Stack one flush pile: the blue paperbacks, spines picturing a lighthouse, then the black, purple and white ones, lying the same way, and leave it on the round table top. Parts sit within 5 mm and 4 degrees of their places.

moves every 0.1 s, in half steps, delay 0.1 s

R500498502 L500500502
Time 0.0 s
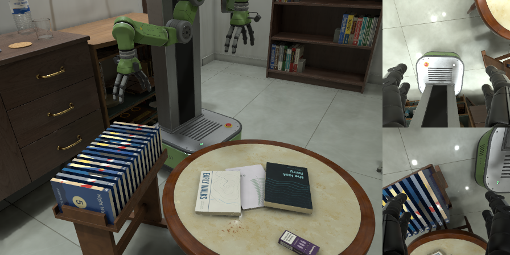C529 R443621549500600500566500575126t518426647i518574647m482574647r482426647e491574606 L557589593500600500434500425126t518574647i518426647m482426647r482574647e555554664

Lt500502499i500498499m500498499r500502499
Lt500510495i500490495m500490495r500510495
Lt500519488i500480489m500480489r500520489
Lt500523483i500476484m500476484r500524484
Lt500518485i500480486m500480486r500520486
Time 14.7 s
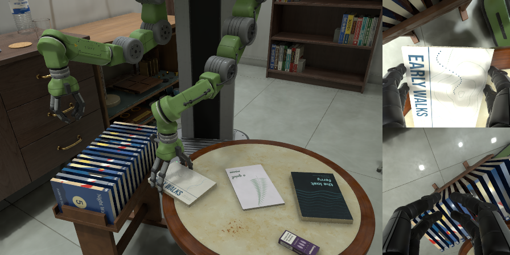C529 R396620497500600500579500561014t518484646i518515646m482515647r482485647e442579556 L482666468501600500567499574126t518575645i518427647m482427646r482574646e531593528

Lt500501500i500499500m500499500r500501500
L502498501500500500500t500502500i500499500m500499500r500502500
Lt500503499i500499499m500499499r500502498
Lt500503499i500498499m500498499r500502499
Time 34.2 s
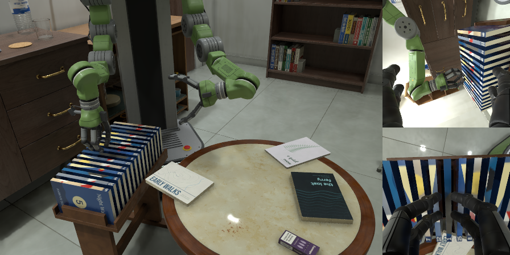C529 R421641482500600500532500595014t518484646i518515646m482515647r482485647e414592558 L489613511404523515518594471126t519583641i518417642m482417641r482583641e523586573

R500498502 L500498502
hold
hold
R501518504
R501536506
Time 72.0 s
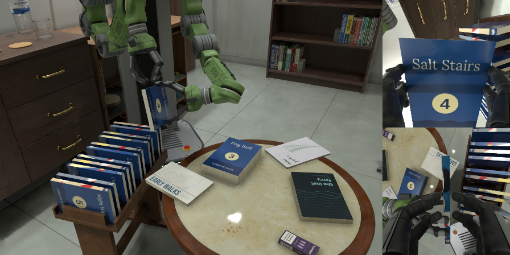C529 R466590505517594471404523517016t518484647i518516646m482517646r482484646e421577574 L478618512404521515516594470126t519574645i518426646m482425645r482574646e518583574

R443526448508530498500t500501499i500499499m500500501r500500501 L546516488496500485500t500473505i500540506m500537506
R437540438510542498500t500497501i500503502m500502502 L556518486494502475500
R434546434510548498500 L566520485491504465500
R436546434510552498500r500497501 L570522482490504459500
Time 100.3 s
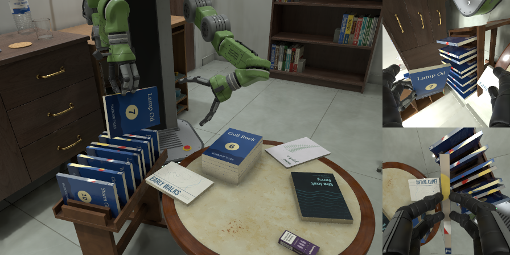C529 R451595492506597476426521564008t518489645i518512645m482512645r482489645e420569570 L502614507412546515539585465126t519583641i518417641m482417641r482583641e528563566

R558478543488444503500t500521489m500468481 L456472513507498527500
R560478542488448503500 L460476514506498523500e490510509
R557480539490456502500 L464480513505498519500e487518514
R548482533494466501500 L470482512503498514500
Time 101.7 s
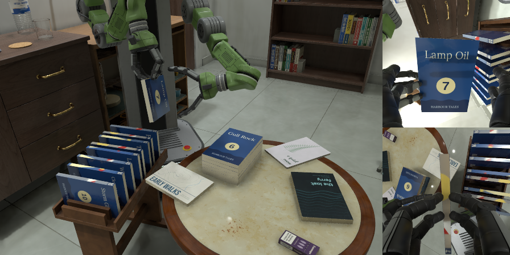C529 R469589504518594471404523515008t518488645i518512645m482512645r482489645e420568577 L490606511404523515518594471126t519583641i518417641m482417641r482583641e524565570

hold
L476506504499500502500
L454512508497500505500
L448512507498500507500
L452510506
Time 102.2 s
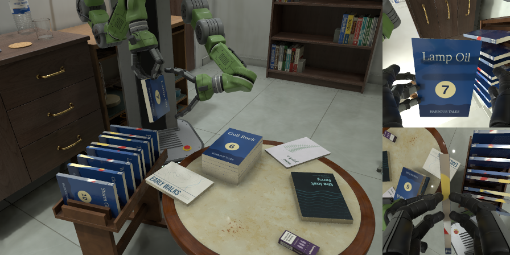C529 R469589504518594471404523515008t518488645i518512645m482512645r482489645e420568577 L485608512403521515516594470126t519583641i518417641m482417641r482583641e522568571

L460510506
L471508507500500502500t500498502i500501501m500501501r500497502
L485502504t500492505i500506504m500507504r500491505
Lt500489505i500510505m500511505r500487505
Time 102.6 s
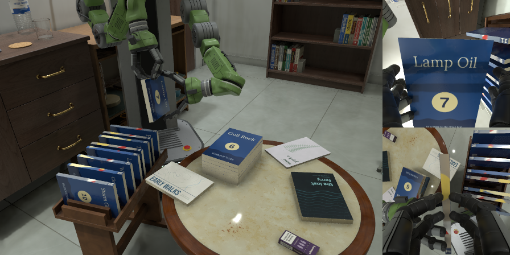C529 R469589504518594471404523515008t518488645i518512645m482512645r482489645e420568577 L476610513403519515514594470126t519583641i518417641m482417641r482583641e518571573

Lt500489504i500511505m500511505r500487504
Lt500492502i500511503m500498499r500494501
Lt500496502i500513505m500513505r500488505
Lt500486505i500530508m500530508r500472508
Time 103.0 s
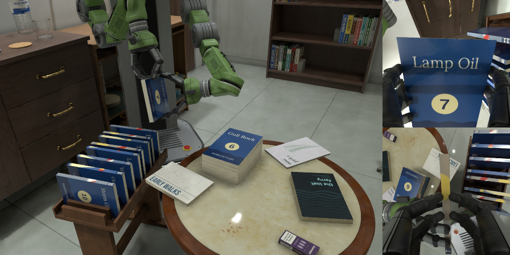C529 R469589504518594471404523515008t518488645i518512645m482512645r482489645e420568577 L476610512403519515514595470126t519574645i518423644m482422644r482574645e518571573

Lt500475506i500544508m500545508r500457507
R500498502t500516492i500475487m500475486r500523488 Li500542507m500542507
Rt500506498i500491497m500491497r500508497 Lm500540506
Rt500499500i500501500m500501500r500499500
Rt500499500i500501500r500499500
Rt500499500i500501500m500501500r500498500
Rt500499500i500501500
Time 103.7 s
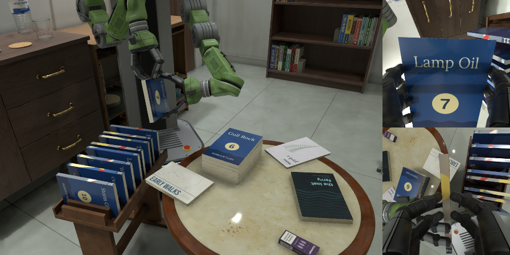C529 R469588504518594471404523515014t518486646i518515646m482516646r482486645e420568577 L476610513403518515513595470126t519574646i518426646m482425645r482574646e518571573

Rt500499499i500501499m500500499
hold
R499494502
R494474510
R487458516t500499501i500500501m500500501r500498501e501486498 L502500501
R476476512502508500500t500500501i500498500m500498500r500502500e496496501 L516502498498500499500
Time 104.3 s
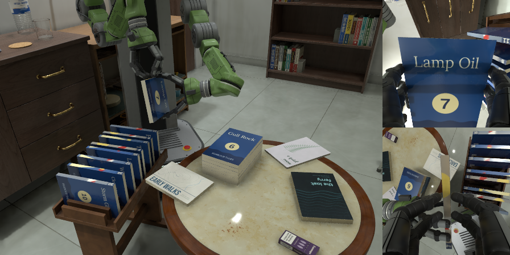C529 R468585505518594471404523515014t518485645i518516645m482516645r482486645e420567577 L476610512403519515514595470126t519574646i518426646m482426645r482574646e518571573

R462508504504518499500t500508497i500487495m500487495r500513495 L531508494497500495500
R453538495508532498500t500501500i500498500m500498500r500502500 L546512488496500485500
R452554492510544498500t500508497i500489496m500488496r500511496 L556516486493502473500
R454558489512550497500t500495502i500507503m500507503r500492503 L566518483491504465500
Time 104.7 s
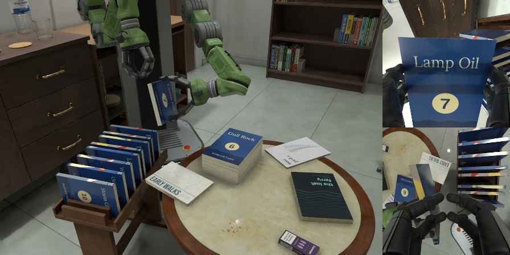C529 R460589505514595472408523533005t518489645i518509644m482509644r482492644e418569579 L484613511405527515521592468126t519574646i518426646m482426645r482574646e521570571

R456556491512552497500t500496502 L572518484490504459500t500474505i500540506r500456506
R456552491512552497500m500508503r500491503 L572518484489504455500
R459550492510552498500 L566518483488504454500
R461550492510552498500i500502501 L564516484488504452500
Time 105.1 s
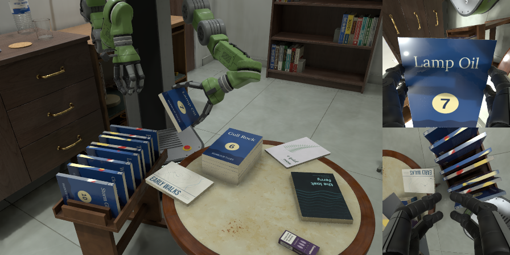C529 R449602503506597477433521571014t518485646i518515646m482515646r482485646e416575580 L501619506421559514550577460126t519574646i518426646m482426645r482574646e525568568

R461550492512552497500i500501501 L562516484488504452500
R461548492512552497500 L562516484488504454500
R461548492512552497500 L562518484488506454500
R459550492512552497500 L562518484488506454500
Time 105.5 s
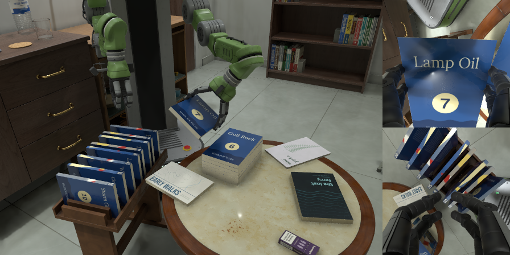C529 R441612501501599484462515591015t518485647i518516647m482515647r482485646e416578578 L515623503443581511570555454126t519574646i518426646m482426645r482574646e524568569

R458550490510552498500 L562518484488504452500
R456552491510552498500 L562522484488504454500
R456556491510552498500 L564526486489504455500
R461562492510550498500 L566530485489504457500
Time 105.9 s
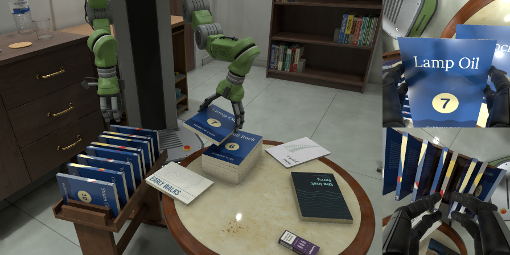C529 R432624498499600493501507600015t518485647i518516647m482515647r482484646e415582576 L530629499475597506582525448126t519574646i518426646m482426645r482574646e522572569

R465566492510544498500 L564532484490504461500
R474566496505532497500 L550536487491504473500
R485556498501518498500 L535534493494502485500
R494532500500508500500 L518520497
